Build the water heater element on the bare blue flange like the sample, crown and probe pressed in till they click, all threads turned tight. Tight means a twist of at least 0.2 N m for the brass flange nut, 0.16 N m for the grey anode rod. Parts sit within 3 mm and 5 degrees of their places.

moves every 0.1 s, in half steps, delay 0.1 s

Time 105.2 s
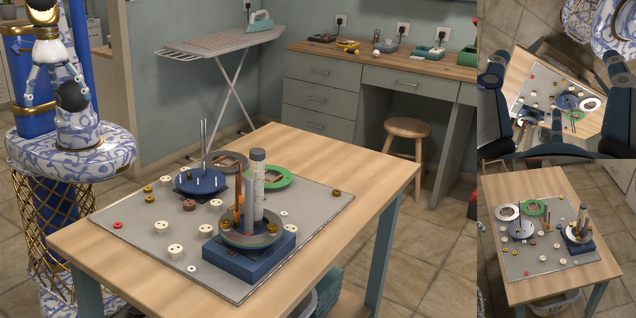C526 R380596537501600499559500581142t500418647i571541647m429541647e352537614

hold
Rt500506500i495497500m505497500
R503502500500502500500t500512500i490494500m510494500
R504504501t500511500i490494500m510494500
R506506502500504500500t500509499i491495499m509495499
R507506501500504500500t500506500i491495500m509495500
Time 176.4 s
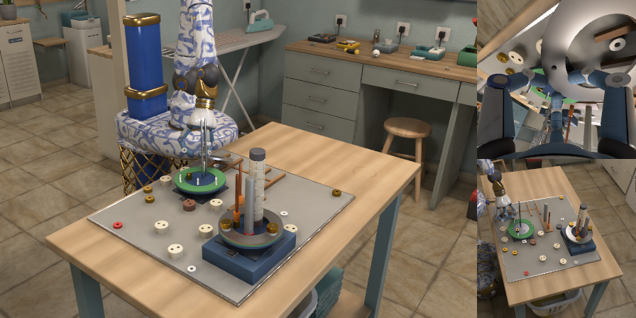C526 R470655567488592462599508489030t500478632i525512634m484509631e463538645

R518506515510502501500
R520512514514502499500
R520516514515500497500t500503499i482492488m506502498
R517518514518500494500
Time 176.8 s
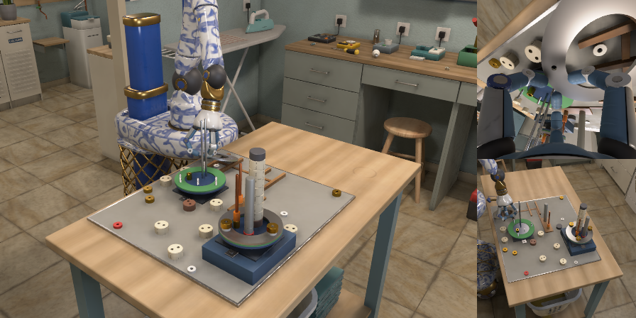C526 R474658570488595470599509489030t500478632i525513633m484509631e467539643

R518520513518500494500
R518520513518500494500
R518520513518500494500
R514520512516500493500
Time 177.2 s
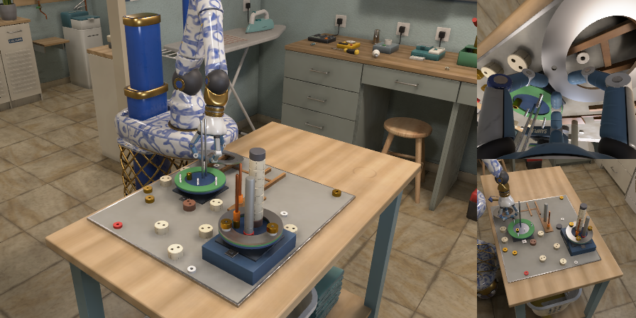C526 R478663574491598483599507489030t500478632i525513633m484509631e472541637

R512520510516500493500
R511518509516500493500
R509516508515500492500
R505512504513500490500
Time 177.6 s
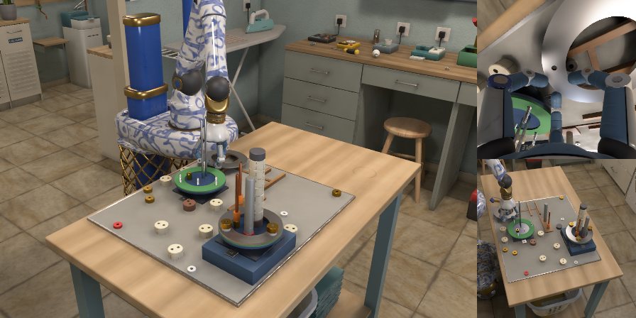C526 R480668576496600494599503490030t500478632i524513633m483509631e474543631

R502510501512500492500
hold
R500500500503500497500
hold
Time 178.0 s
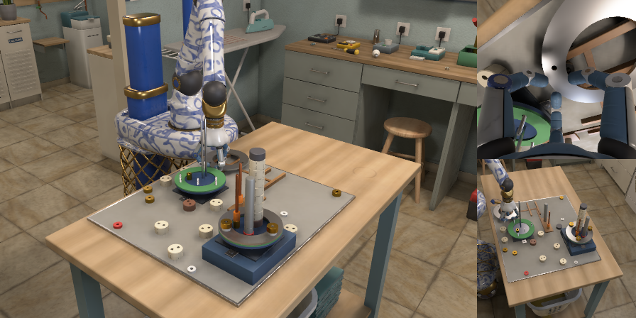C526 R481670576500600499600500490030t500478632i524513633m483509631e474544628

Ri483492488
Rt500505497i480490485m510501496
Rt500511494i473487478m517496491
Rt500513492i471485475m520495488
hold
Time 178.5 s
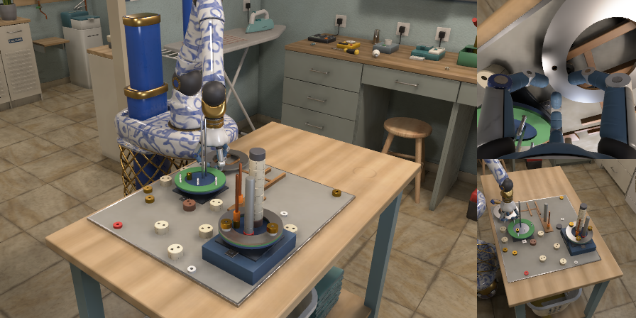C526 R481670576500600499600500490029t500479632i524514633m484509631e474544628

hold
Rm518499489
Rt501510494i471484475m518500489
Rm518501489
